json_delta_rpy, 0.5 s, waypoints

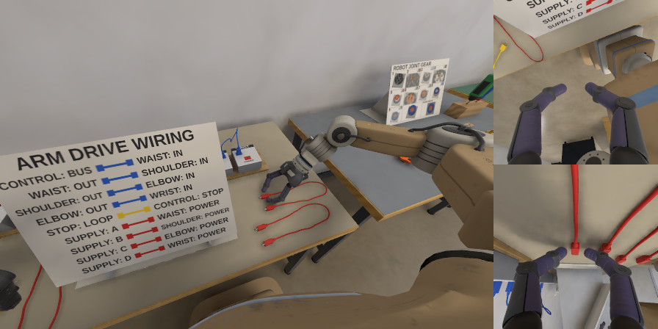R 390 -196 839, 1 65 -76, -100 1 0, 26, tips 0 -22 146, 0 21 146. L 213 262 1084, -22 3 -98, -30 -95 4, 28, tips 0 23 146, 0 -22 147. Base. Head -18 46. Camera 101 -25 1334, 66 -21 -72, -31 -95 0

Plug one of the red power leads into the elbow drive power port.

{"right": {"position": {"x": 0.0, "y": 1.4, "z": -5.7}, "rotation": {"roll": -0.1, "pitch": -0.1, "yaw": -0.1}, "grip": 0.00, "thumb": {"thumb_x": 0.0, "thumb_y": 9.3, "thumb_z": -0.1}, "index": {"index_x": 0.0, "index_y": -8.4, "index_z": 0.3}}, "left": {"position": {"x": 0.0, "y": -0.1, "z": 0.0}, "grip": 0.23, "thumb": {"thumb_x": 0.0, "thumb_y": 0.8, "thumb_z": 0.3}, "index": {"index_x": 0.0, "index_y": -0.4, "index_z": 0.3}}}
